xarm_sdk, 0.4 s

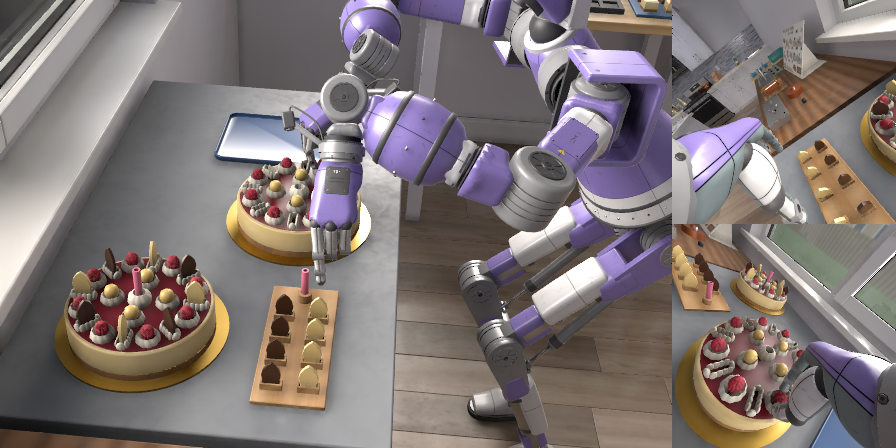R 523 35 886, 0 0 -100, 94 34 0, 9, tips 15 30 125, 16 63 126, 6 44 69, -10 41 62. L 561 442 983, -1 0 -100, -18 -98 0, 57, tips 15 2 125, 15 -95 126, 6 -44 74, -10 -40 67. Base. Camera 678 1414 1756, -11 -80 -59, -99 10 4
right.set_servo_cartesian([522.8, 35.0, 886.4, -180.0, 0.1, 109.9])
right.set_gripper_position(77)
right.move_thumb(15.3, 29.7, 124.7)
right.move_index(15.7, 62.9, 125.6)
right.move_middle(6.5, 43.8, 69.0)
right.move_ring(-10.2, 41.5, 61.5)
left.set_servo_cartesian([560.6, 442.2, 983.0, 179.9, 0.3, -10.6])
left.set_gripper_position(501)
left.move_thumb(15.3, 2.2, 124.8)
left.move_index(15.4, -95.0, 125.6)
left.move_middle(6.4, -43.8, 74.3)
left.move_ring(-10.0, -40.2, 66.6)
base.move(0.0, 0.0, 0.0)

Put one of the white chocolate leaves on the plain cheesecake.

right.set_servo_cartesian([522.3, 34.2, 893.4, -180.0, 0.1, 109.9])
right.set_gripper_position(172)
right.move_thumb(15.2, 21.0, 124.7)
right.move_index(15.8, 72.4, 125.5)
right.move_middle(6.5, 43.8, 71.0)
right.move_ring(-10.2, 40.5, 63.5)
left.set_servo_cartesian([560.2, 439.1, 978.0, 179.9, 0.3, -10.6])
left.set_gripper_position(264)
left.move_thumb(15.3, -16.6, 124.5)
left.move_index(15.4, -75.0, 125.4)
left.move_middle(6.4, -43.7, 75.0)
left.move_ring(-10.0, -40.2, 66.5)
